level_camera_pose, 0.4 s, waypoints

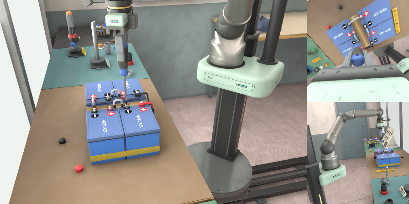R -90 263 731, 0 100 0, 15 0 99, 31. Camera 1312, 0 50 87, 100 1 0
R478566433500600500515500599031

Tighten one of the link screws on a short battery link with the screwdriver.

R478566432500600500429500570001
